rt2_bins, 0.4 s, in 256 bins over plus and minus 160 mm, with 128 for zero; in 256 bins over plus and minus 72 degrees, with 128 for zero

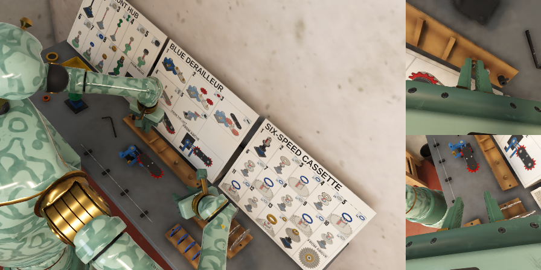R 367 -236 170, 15 69 -71, 98 -21 1, 38. L 502 86 34, 0 1 -100, -31 95 1, 9. Base. Camera -140 -610 1314, 49 34 -80, 71 -69 14

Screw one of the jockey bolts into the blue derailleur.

0 128 128 128 128 128 128 166 127 126 146 128 128 128 255 128 128 128
